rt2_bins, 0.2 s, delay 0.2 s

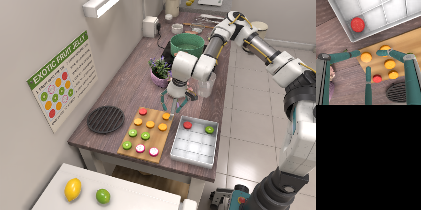R 543 -33 77, 16 -8 -98, 69 72 6, 48, tips 0 -30 199, 26 15 200, -26 15 200. Base. Camera 304 640 808, 30 -66 -69, -91 -41 0

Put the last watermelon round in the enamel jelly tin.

0 153 128 128 132 138 154 186 128 128 128 128 128 128 128 128 128 128 128 128
